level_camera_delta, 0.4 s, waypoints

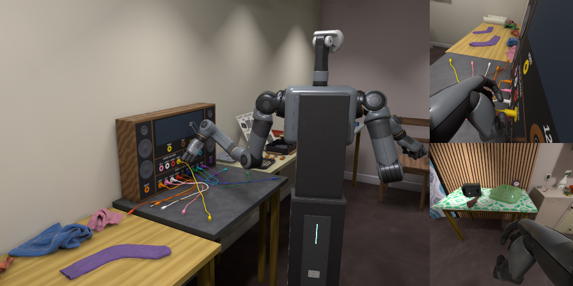R 987 495 1645, 33 84 43, 65 13 -75, 10, tips 17 28 107, 26 65 109, 6 44 75, -13 40 67. L -178 547 1806, -55 77 33, 15 -29 94, 11, tips 18 -27 108, 26 -65 109, 6 -44 76, -13 -40 67. Base. Camera 702, 0 25 97, 100 1 0

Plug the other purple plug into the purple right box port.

R501500499500500500499t501500500i500500500m500501500r500500501 L540480470493529500499t500500500i500500500m500500500r500501500 B500500500
